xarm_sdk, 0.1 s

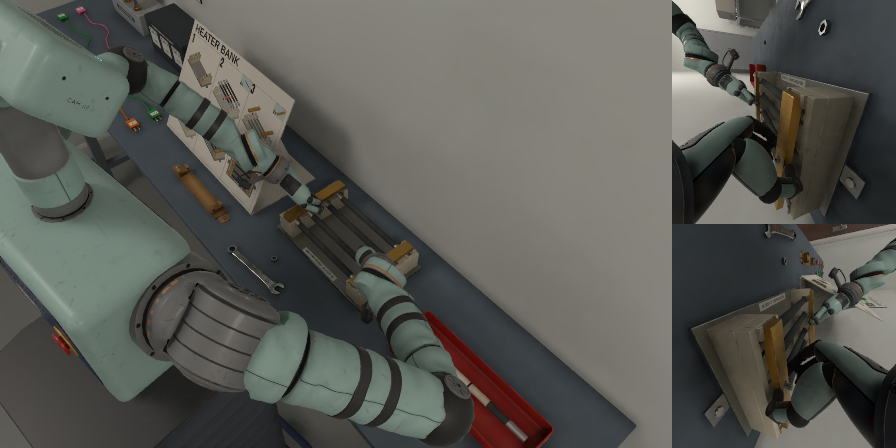R 454 -140 52, 63 -10 -77, 15 99 0, 11, tips 14 23 91, 14 55 92, 5 38 53. L 490 83 51, 62 -15 -77, 23 97 0, 10, tips 14 -23 90, 15 -54 91, 5 -37 53. Base. Camera -108 -540 1011, 46 44 -77, 67 -74 -1
right.set_servo_cartesian([454.3, -139.6, 52.0, -180.0, 39.8, 171.2])
right.set_gripper_position(117)
right.move_thumb(13.5, 22.6, 90.8)
right.move_index(14.5, 54.6, 91.6)
right.move_middle(5.3, 37.8, 52.6)
left.set_servo_cartesian([490.5, 83.0, 51.5, 179.9, 39.9, 166.6])
left.set_gripper_position(110)
left.move_thumb(14.1, -22.9, 90.2)
left.move_index(14.6, -54.3, 91.2)
left.move_middle(5.2, -37.5, 53.3)
base.move(0.0, 0.0, 0.0)

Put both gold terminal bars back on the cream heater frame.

right.set_servo_cartesian([454.5, -139.5, 51.9, -179.9, 39.8, 171.2])
right.set_gripper_position(0)
right.move_thumb(14.0, 32.8, 86.6)
right.move_index(16.5, 42.6, 85.6)
right.move_middle(5.3, 37.8, 52.5)
left.set_servo_cartesian([488.5, 84.0, 45.0, 179.9, 39.9, 168.7])
left.set_gripper_position(0)
left.move_thumb(14.5, -32.0, 86.0)
left.move_index(16.8, -42.7, 85.6)
left.move_middle(5.2, -37.6, 53.3)
base.move(0.1, 0.1, 0.0)
